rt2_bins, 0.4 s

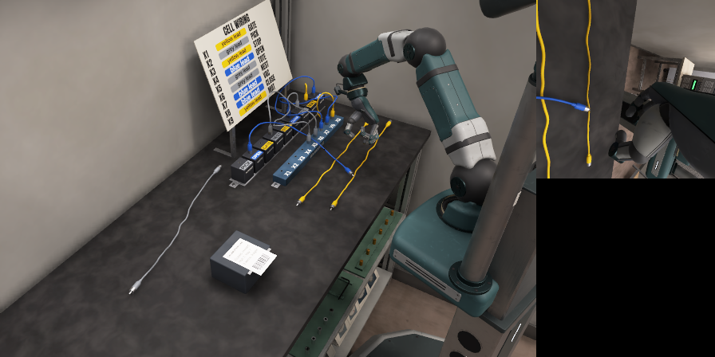R 485 -94 123, -22 68 -70, -70 -61 -37, 17, tips 17 25 106, 17 70 108, 6 43 74. Base. Camera -303 957 1027, 59 -51 -63, -66 -76 0

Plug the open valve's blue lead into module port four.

0 128 144 82 92 175 94 209 128 128 128 128 128 128 128 128 128 128 128 128
